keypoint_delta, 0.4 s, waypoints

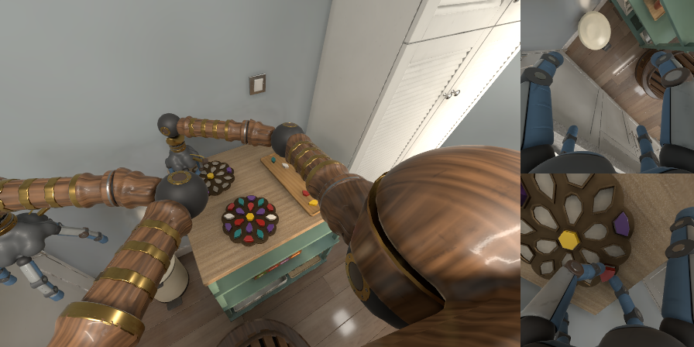R -316 676 609, 0 100 -1, -90 -1 -43, 18, tips 0 -19 180, 140 0 163, 0 19 180, -139 0 163. L -579 590 225, 0 100 0, 85 0 53, 195, tips 0 110 179, 110 0 179, 0 -110 179, -110 0 179. Base. Head -32 46. Camera 709, 0 72 69, 100 0 0

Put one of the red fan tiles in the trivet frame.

R500504500487501493513501506t500502500i503500497m500496498r500500500 L500500500 B500500500
